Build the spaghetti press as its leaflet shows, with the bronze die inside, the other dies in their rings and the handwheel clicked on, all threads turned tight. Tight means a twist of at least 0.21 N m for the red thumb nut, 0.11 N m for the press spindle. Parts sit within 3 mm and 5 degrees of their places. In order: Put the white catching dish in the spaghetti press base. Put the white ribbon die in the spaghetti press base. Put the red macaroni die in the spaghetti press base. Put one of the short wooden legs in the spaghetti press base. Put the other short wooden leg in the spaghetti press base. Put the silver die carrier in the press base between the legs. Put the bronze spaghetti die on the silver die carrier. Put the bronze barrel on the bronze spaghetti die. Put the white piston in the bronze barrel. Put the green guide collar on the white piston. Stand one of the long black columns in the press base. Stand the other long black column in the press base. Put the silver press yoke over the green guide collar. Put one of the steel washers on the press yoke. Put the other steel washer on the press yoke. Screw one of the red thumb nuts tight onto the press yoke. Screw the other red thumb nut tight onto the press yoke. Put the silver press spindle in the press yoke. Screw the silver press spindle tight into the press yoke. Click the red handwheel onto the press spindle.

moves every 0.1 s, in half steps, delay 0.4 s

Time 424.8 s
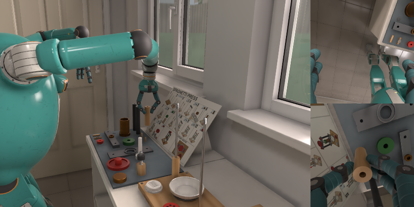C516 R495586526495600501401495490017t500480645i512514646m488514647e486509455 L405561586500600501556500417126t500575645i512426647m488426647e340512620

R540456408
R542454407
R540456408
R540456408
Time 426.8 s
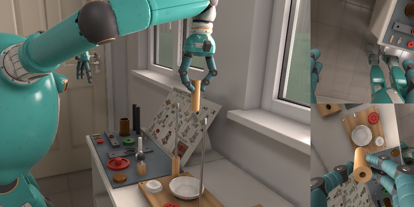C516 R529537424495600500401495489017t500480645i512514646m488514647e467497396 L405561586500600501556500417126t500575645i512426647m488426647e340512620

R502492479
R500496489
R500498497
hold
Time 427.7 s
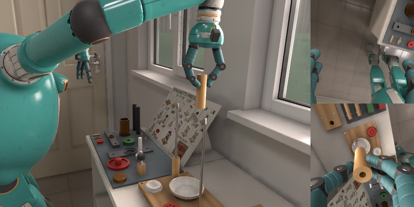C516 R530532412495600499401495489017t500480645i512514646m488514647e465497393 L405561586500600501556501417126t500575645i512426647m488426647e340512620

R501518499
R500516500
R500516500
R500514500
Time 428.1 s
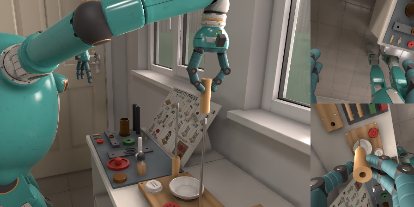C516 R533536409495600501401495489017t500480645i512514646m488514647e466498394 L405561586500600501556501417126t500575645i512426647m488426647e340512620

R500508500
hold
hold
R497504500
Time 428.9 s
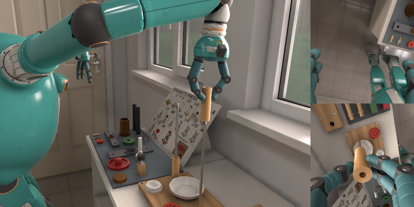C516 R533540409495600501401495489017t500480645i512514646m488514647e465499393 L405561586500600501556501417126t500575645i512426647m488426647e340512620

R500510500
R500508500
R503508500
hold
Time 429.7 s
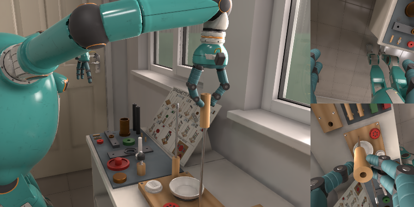C516 R533545409495600501401495489017t500480645i512514646m488514647e465499392 L405561586500600501556501417126t500575645i512426647m488426647e340512620

R500566494531502507500
R500574494546502509500
R499578493555502509500t500501501i500501501m500502500
R499578493553504508500t500502501i500502501m500503500e514526506
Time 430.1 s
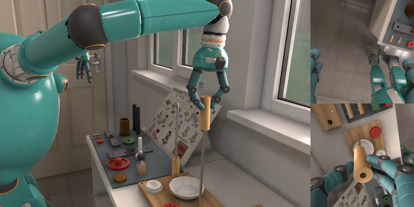C516 R532549409494600507401495488017t500480645i512514646m488514647e464500391 L405561586500600501556500417126t500575645i512426647m488426647e340512620

R500576494542504504500t500504500i500503501m500504499
R502574496530504503500t500507499
R500576497t500508498i500500501m500500499
R499576499504500502500t500509497i500497500m500498501
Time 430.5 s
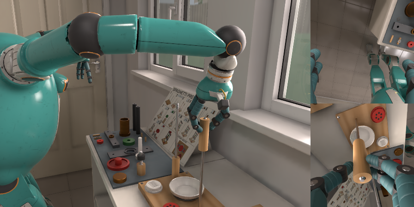C516 R533565408490591541401494488019t500478647i512515647m488515647e465505390 L405561586500600501556501417126t500575645i512426647m488426647e340512620

R499574499
R499574499
R499576499500500500500
R499576499
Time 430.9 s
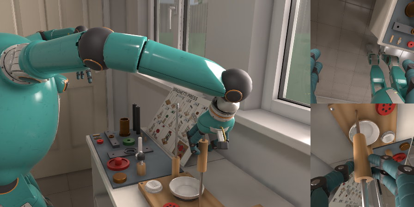C516 R534582407490585552401495489019t500481646i512517648m488517647e470513393 L405561586500600501556501417126t500575645i512426647m488426647e340512620

R499576499t500499499i500496498m500497499
R497574497500500500500t500498499i500493496m500495498
R499562499t500499498i500492495m500494497
R501548499t500502498i500491495m500494497
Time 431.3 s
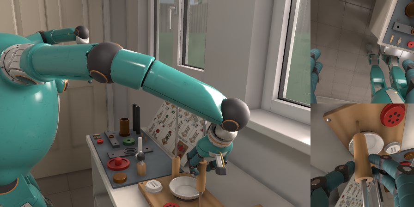C516 R534596407490585552401495488019t500482646i512518648m488517648e473521396 L405561586500600501556500417126t500575645i512426647m488426647e340512620

R501526499t500505498i500493497
Rt500508499i500496500
hold
hold
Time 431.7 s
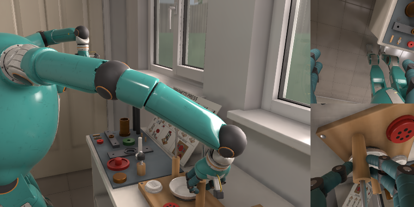C516 R534609407490585552401495488018t500478645i512512644m488514646e475532399 L405561586500600501556500417126t500575645i512426647m488426647e340512620

Rt500501500i500502502m500500501
R500504497i500501500m500499500
R500502497t500499499i500500499m500500499
R502498496t500498500i500501499m500501499
R506488480t500496499i500502499m500502499
R507480466t500495500i500504500m500503500
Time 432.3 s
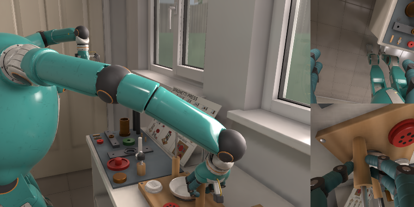C516 R534610406490585552401495488019t500479646i512514646m488516647e475533399 L405561586500600501556501417126t500575645i512426647m488426647e340512620

R501478466i500509501m500507500
R494480473t500499500i500509501
R478484482i500507501
R465486492499496501500i500504501e479428460
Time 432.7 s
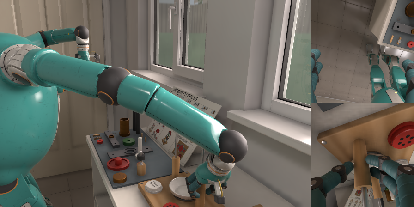C516 R535608403490585552401495488024t500476645i512514645m488519646e476536401 L405561586500600501556501417126t500575645i512426647m488426647e340512620

R459488494e476428465
R453488497497494500500e473434465
R442486499496488498500e461434457
R432482509494480497500i500501500
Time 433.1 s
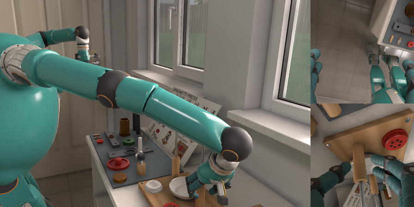C516 R532605398489585552401495488033t500474645i512523646m488525647e473529396 L405561586500600501556501417126t500575645i512426647m488426647e340512620

R430484527492472497500
R430486545490466495500
R432486565489462494500
R432486579488460492500
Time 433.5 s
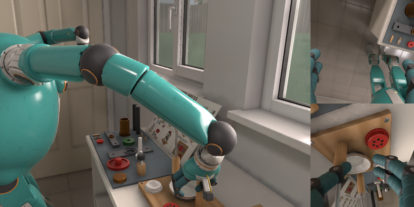C516 R521602398486586549402495481034t500474645i512524646m488525647e465514387 L405561586500600501556501417126t500575645i512426647m488426647e340511620

R434488588488456492500
R437490594489454491500
R441492595489454488500
R444494598489454488500
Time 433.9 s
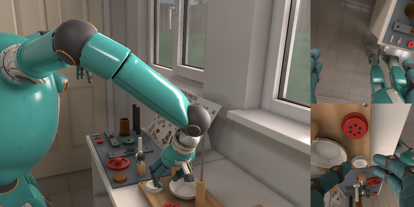C516 R504599411478591535411496454035t500474645i512525646m488525647e456505381 L405561586500600501556501417126t500575645i512426647m488426647e340512620

R445496600492456488500
R448498600493456487500
R451502600492456486500
R451506603494454484500
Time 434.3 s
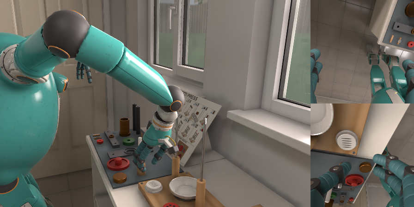C516 R492598432476595518431497428035t500474645i512525646m488525647e456504382 L405561586500600501556501417126t500575645i512426647m488426647e340511620

R456510603496454484500e563522565
R461514605498456486500e568524582
R466518605499456484500
R471524604499456484500
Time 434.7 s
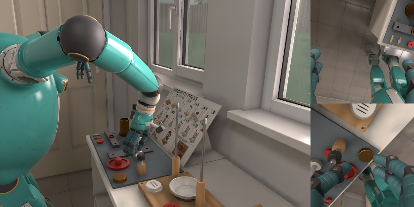C516 R481599454482598505458498409035t500474645i512525646m488525647e466508390 L405561586500600501556501417126t500575645i512426647m488426647e340511620

R479524607502460485500
R485526607503466489500
R493528604503476492500e530532609
R501526595503486494500e519526597
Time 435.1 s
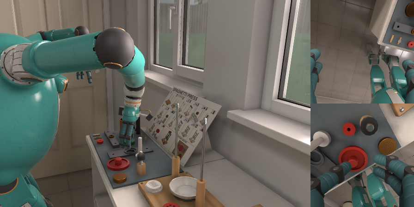C516 R475602474492600500486499401035t500474645i512525646m488525647e480514410 L405561586500600501556501417126t500575645i512426647m488426647e340512620

R504520575
R507514548500498500500
R505506523
hold
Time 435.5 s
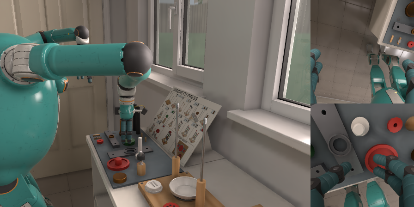C516 R473608497499600500508500400035t500474645i512525646m488525647e487521432 L405561586500600501556501417126t500575645i512426647m488426647e340512620

R500500500501500499500
hold
hold
R503518497t500505500i500495500m500494500
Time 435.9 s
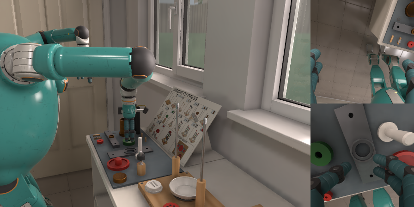C516 R474610506500600500510500400035t500474645i512525646m488525647e488524439 L405561586500600501556501417126t500575645i512426647m488426647e340512620

R507538496t500502500i500499500m500499500
R506550497t500507498i500494499m500494499
R503550500t500502500i500498500m500497500
R503546500t500503500i500496500m500496500
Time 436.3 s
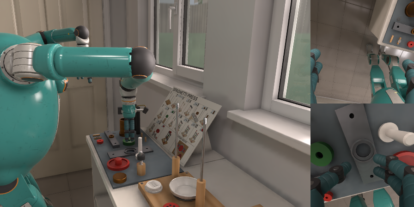C516 R475612506500600500510500400033t500475645i512524646m488524647e488524439 L405561586500600501556501417126t500575645i512426647m488426647e340512620

R499536501501502501500t500502501i500497500m500496500
R489520500t500503501i500496501m500496501
R479508498500500500500t500502500i500499500m500499500
R472504496t500511496i500492498m500493498
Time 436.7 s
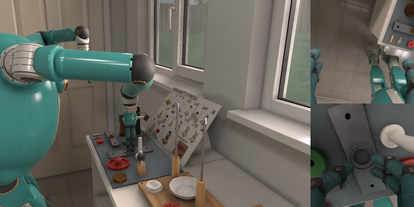C516 R475621505500600500510500400024t500479644i512521646m488520646e488531440 L405561586500600501556501417126t500575645i512426647m488426647e340512620

R472502496t500520491i500484494m500487495
R483496497i500484494m500487495
R493488498t500492504i500505502m500507503
R500478500
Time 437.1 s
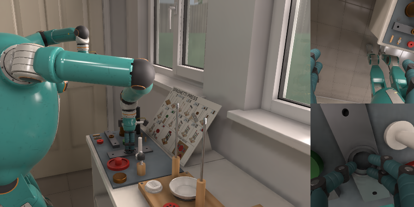C516 R473624505500600500509500400015t500483645i512517646m488514645e488533441 L405561586500600501556501417126t500575645i512426647m488426647e340512620

R500474500i500509504e501478499
R500482500m500504501
hold
Rt500499500
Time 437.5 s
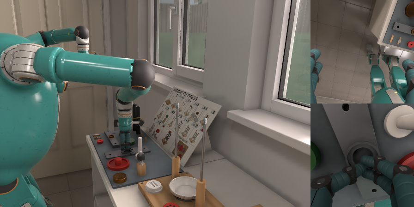C516 R470623505500600500509500400000t500492642i512509644m488509644e488532441 L405561586500600501556501417126t500575645i512426647m488426647e340512620

R500498500500498500500t500495500i500504500m500504500
R504484499500484500500t500487500i500513500m500512500
R507470499500470500500t500480500i500520500m500520500
R513468499500466500500t500477500i500523500m500523500
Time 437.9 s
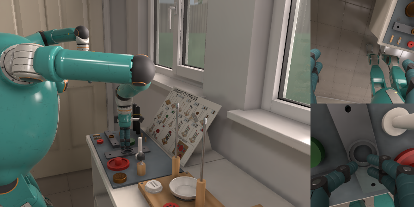C516 R470620505500600500510500400015t500484645i512515647m488516646e488530441 L405561586500600501556501417126t500575645i512426647m488426647e340512620

R516474499500470500500t500484500
R511484498500482500500
hold
hold
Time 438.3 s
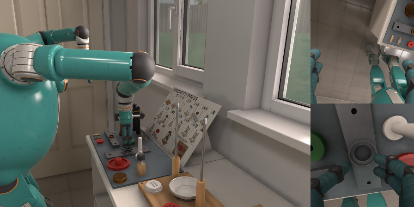C516 R471615505500600500527500404051t500465646i512533647m488533647e488526439 L405561586500600501556501417126t500575645i512426647m488426647e340512620

hold
hold
hold
hold
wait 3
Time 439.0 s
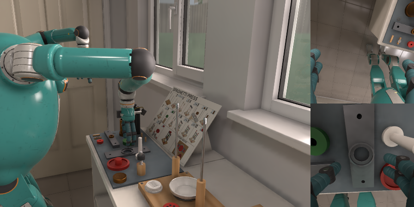C516 R473613504500600500534500406068t500457646i512542647m488542647e488525438 L405561586500600501556501417126t500575645i512426647m488426647e340512620

hold
R499518501
R497536503
R499546501
R500548500
R500544500
R500536500
R500518500
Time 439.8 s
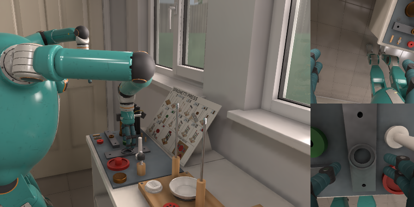C516 R472621505500600500534500406068t500457646i512542647m488542647e488529440 L405561586500600501556501417126t500575645i512426647m488426647e340512620

hold
R500502500
hold
Rt500504500i500496500m500496500
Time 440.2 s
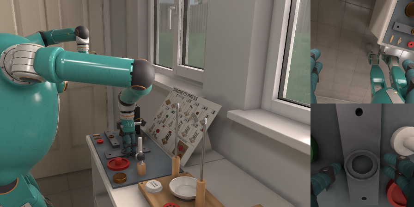C516 R473626504500600500534500406068t500457646i512542646m488542647e488533441 L405561586500600501556501417126t500575645i512426647m488426647e340512620

Rt500512500i500488500m500488500
Rt500512500m500488500
R499502501t500506500i500488500m500489500
Rt500506498i500497499m500496499
Rt500518495i500489498m500487497
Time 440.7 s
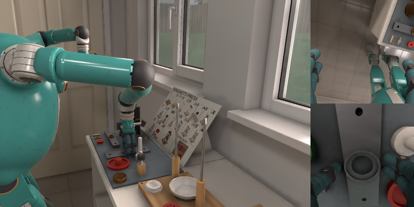C516 R473626504500600499534499406062t500461646i512540646m488539647e488533441 L405561586500600501556501417126t500575645i512426647m488426647e340512620

Rt500529490i500480495m500479494
Rt500529491m500478495
Rt500531490i500476494m500474494
Rt500530490
hold
R500498500
R500494500
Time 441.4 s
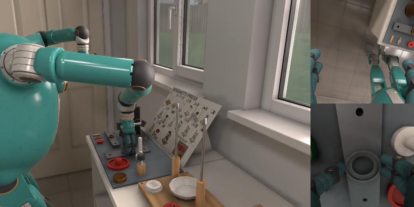C516 R473627504500600499534499406051t500467645i512535646m488535646e488533442 L405561586500600501556501417126t500575645i512426647m488426647e340512620

R500490500
R500488500
R500486500
R500486500e501484501
R500490500
R500494500
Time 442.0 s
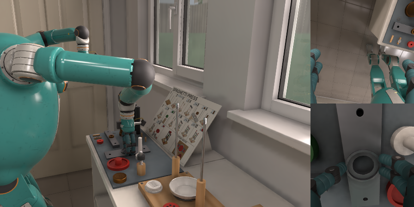C516 R472625504500600500534500406050t500467645i512534646m488534646e488532441 L405561586500600501556501417126t500575645i512426647m488426647e340512620

hold
R500498500
R500494500
R497478500499500499500
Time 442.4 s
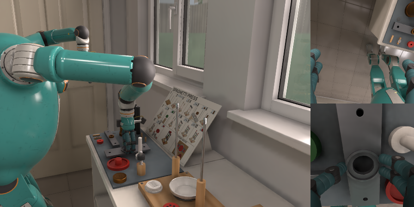C516 R473623505500600500534500406050t500467645i512534646m488534646e488530441 L405561586500600501556501417126t500575645i512426647m488426647e340512620

R494458500
R489434500500504500500
R482422498500510500500
R480422494497516500500
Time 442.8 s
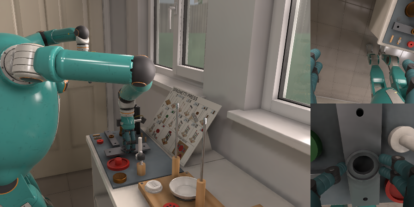C516 R472620504500600500534500406050t500467645i512534646m488534646e488529441 L405561586500600501556501417126t500575645i512426647m488426647e340512620

R482432489497522500500
R488442478499526501500
R494450464499530501500
R500456450497532500500
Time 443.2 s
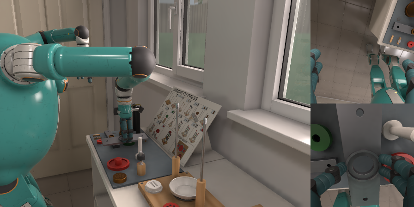C516 R469606504500600500528500404050t500467645i512534646m488534646e488521438 L405561586500600501556501417126t500575645i512426647m488426647e340512620

R507464439499534499500e484466436
R514474427497540500500e478468420
R522480417499544501500e468476412
R527486412499546501500e461480405
